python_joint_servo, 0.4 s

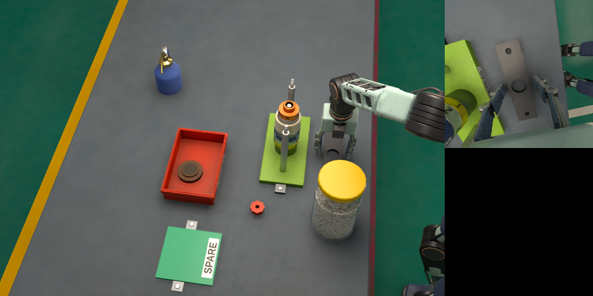R joints -34 54 -58 110 59 53 28, 486 -75 23, 0 0 -100, -99 -14 0, 72. Torso joints 439. Camera 444 967 1416, 21 -56 -80, -95 -30 -4
arm.servo_j([-0.592, 0.938, -1.005, 1.920, 1.026, 0.918, 0.482])
arm.gripper.move(0.072)
torso.move(0.439)

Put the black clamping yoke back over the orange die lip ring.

arm.servo_j([-0.593, 0.937, -1.005, 1.921, 1.027, 0.915, 0.482])
arm.gripper.move(0.032)
